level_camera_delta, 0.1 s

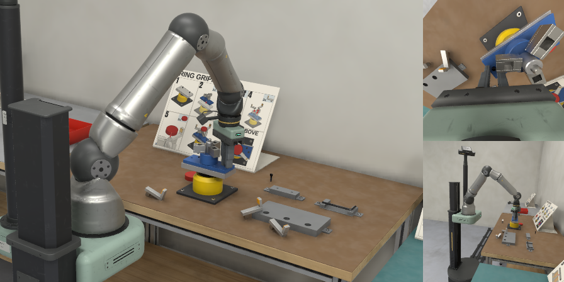R 77 728 1929, 0 100 0, -48 0 88, 15. Base. Camera 1691, 1 32 95, 100 -4 0

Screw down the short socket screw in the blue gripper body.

R500500500500457500500 B500500500
